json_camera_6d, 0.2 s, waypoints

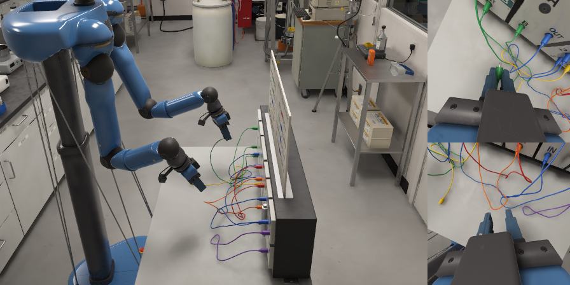R -54 160 1548, 45 62 64, 51 41 -76, 28. L 62 -28 1914, 36 80 48, 33 37 -87, 14. Base. Camera 1094, -3 -87 -49
{"right": {"position": [-0.054, 0.160, 1.548], "rotation": [0.736, -0.663, 0.134, 0.508, 0.412, -0.756], "gripper": 0.028}, "left": {"position": [0.062, -0.028, 1.914], "rotation": [0.875, -0.466, 0.128, 0.325, 0.372, -0.870], "gripper": 0.014}, "base": [0.000, 0.000, 0.000]}

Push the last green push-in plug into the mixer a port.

{"right": {"position": [-0.054, 0.160, 1.548], "rotation": [0.736, -0.663, 0.134, 0.508, 0.412, -0.756], "gripper": 0.028}, "left": {"position": [0.112, -0.036, 1.901], "rotation": [0.903, -0.403, -0.147, 0.059, 0.456, -0.888], "gripper": 0.000}, "base": [0.000, 0.000, 0.000]}
